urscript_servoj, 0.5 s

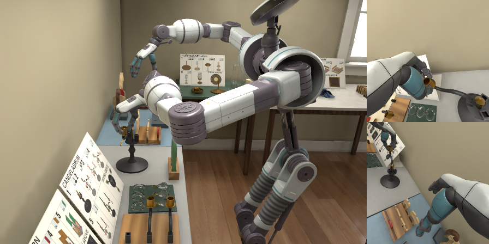R joints -14 98 32 105 107 -54 -16, 623 -489 1170, -1 0 -100, 85 53 0, 119, tips 21 -14 152, 30 130 154, 6 130 154. L joints 93 30 -85 112 36 -101 105, 700 20 1043, 13 -2 -99, -88 -46 -10, 18, tips 21 -38 152, 34 -77 154, 9 -76 154. Torso joints 523. Base. Camera 564 1438 1653, -8 -92 -37, -100 7 4
servoj([-0.2477, 1.7126, 0.5628, 1.8350, 1.8676, -0.9392, -0.2794]) # right
rq_move(0) # right
set_thumb([0.021, -0.014, 0.152]) # right
set_index([0.030, 0.130, 0.154]) # right
set_middle([0.006, 0.130, 0.154]) # right
servoj([1.6275, 0.5297, -1.4872, 1.9619, 0.6298, -1.7628, 1.8296]) # left
rq_move(216) # left
set_thumb([0.021, -0.038, 0.152]) # left
set_index([0.034, -0.077, 0.154]) # left
set_middle([0.009, -0.076, 0.154]) # left
set_torso([0.523])
set_base([0.000, 0.000, 0.0000])

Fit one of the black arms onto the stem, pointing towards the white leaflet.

servoj([-0.2483, 1.7114, 0.5621, 1.8354, 1.8669, -0.9387, -0.2801]) # right
set_middle([0.006, 0.130, 0.155]) # right
servoj([1.5978, 0.5183, -1.4737, 1.8857, 0.6901, -1.7184, 1.7883]) # left
rq_move(249) # left
set_thumb([0.027, -0.064, 0.143]) # left
set_index([0.031, -0.061, 0.148]) # left
set_middle([0.008, -0.064, 0.149]) # left
set_base([0.000, 0.000, 0.0002])
